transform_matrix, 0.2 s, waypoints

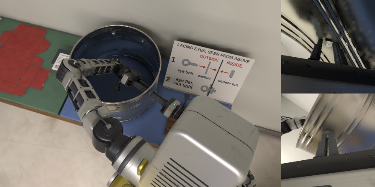R 347 249 204, -1 100 0, 74 1 -67, 6. L 346 286 207, 1 -100 -1, 72 1 -69, 29. Base. Camera -7 46 1117, 32 25 -91, 64 -77 1
right matrix: 0.672 0.741 -0.008 0.347 0.004 0.007 1.000 0.249 0.741 -0.672 0.002 0.204; gripper: 0.006
left matrix: -0.694 0.720 0.010 0.346 -0.003 0.011 -1.000 0.286 -0.720 -0.694 -0.005 0.207; gripper: 0.029
base: 0.000 0.000 0.000

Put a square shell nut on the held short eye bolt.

right matrix: 0.670 0.743 -0.011 0.347 0.005 0.010 1.000 0.250 0.743 -0.670 0.004 0.204; gripper: 0.000
left matrix: -0.707 0.707 0.011 0.346 -0.004 0.011 -1.000 0.287 -0.707 -0.707 -0.005 0.206
